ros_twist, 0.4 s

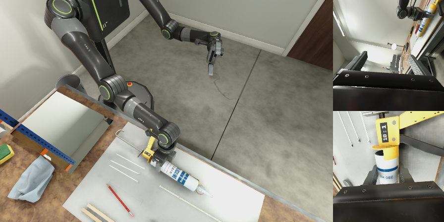R 679 -444 808, 0 -30 -95, 4 95 -30, 50. L 687 21 1020, 35 -93 13, -2 -15 -99, 105. Camera 818 -630 1612, -27 46 -85, 87 50 -1

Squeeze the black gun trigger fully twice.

right_twist: {linear: {x: 0.000, y: 0.000, z: 0.000}, angular: {x: 0.00, y: 0.00, z: 0.01}}
right_gripper: {position: 0.068}
left_twist: {linear: {x: 0.000, y: 0.000, z: 0.000}, angular: {x: 0.00, y: 0.00, z: 0.00}}
left_gripper: {position: 0.105}
